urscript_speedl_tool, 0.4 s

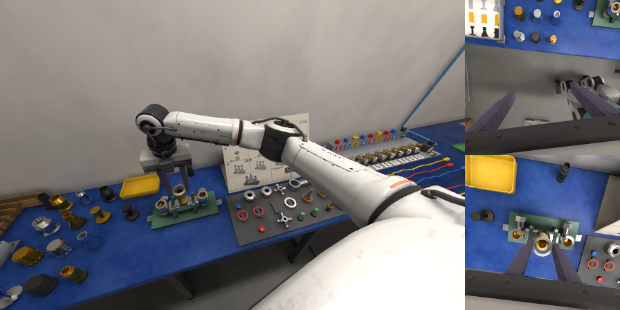R -186 432 335, 0 100 0, 96 0 27, 46. L -436 264 -48, 0 100 0, 87 0 50, 128. Base. Head -30 40. Camera 576, 0 64 77, 100 0 0

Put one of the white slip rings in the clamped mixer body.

speedl(in_tool([0.004, -0.001, 0.015, 0.00, 0.00, 0.00]), a=5) # right
rq_move(170) # right
speedl(in_tool([0.000, 0.000, 0.000, 0.00, 0.00, 0.00]), a=5) # left
rq_move(0) # left
set_base([0.000, 0.000, 0.000])
set_head([0.00, 0.00])
